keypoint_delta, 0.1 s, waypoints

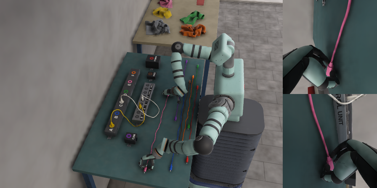R 126 1414 1457, 13 82 55, -97 -3 26, 10, tips 14 24 90, 14 56 92, 5 36 62. L -50 1414 844, -19 82 -55, 96 3 -29, 10, tips 14 -23 90, 14 -56 92, 5 -36 62. Base. Camera 2275, -4 69 72, 100 5 0

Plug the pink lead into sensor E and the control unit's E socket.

R499499500497500501506501499t501503501i500497501m500501499 L500500500495499501505500498t501497500i500504499m500500500 B500500500
